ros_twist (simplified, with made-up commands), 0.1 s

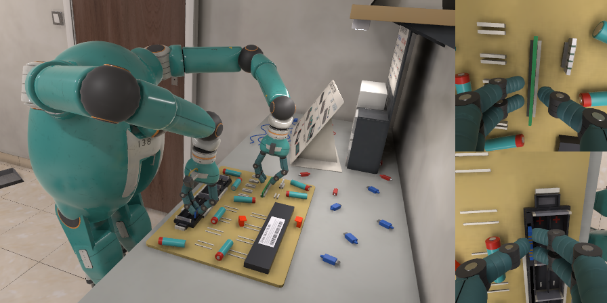R 349 -110 48, -8 2 -100, -100 -1 8, 0, tips 0 -9 144, 12 7 146, -12 7 146. L 473 150 47, -8 0 -100, 100 0 -8, 14, tips 0 16 145, 12 -15 146, -12 -15 146. Base. Camera 680 -846 550, -31 87 -38, 93 35 6

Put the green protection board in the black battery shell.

right_twist: {linear: {x: -0.001, y: 0.004, z: -0.024}, angular: {x: 0.00, y: 0.00, z: 0.00}}
right_gripper: {position: 0.000}
right_thumb: {thumb_x: 0.000, thumb_y: 0.000, thumb_z: 0.000}
right_index: {index_x: 0.000, index_y: 0.000, index_z: 0.000}
right_middle: {middle_x: 0.000, middle_y: 0.000, middle_z: 0.000}
left_twist: {linear: {x: 0.000, y: -0.001, z: -0.047}, angular: {x: 0.00, y: 0.00, z: 0.00}}
left_gripper: {position: 0.012}
left_thumb: {thumb_x: 0.000, thumb_y: -0.012, thumb_z: 0.000}
left_index: {index_x: 0.000, index_y: 0.012, index_z: -0.001}
left_middle: {middle_x: 0.000, middle_y: 0.017, middle_z: -0.001}
cmd_vel: {linear: {x: 0.000, y: 0.000}, angular: {z: 0.00}}
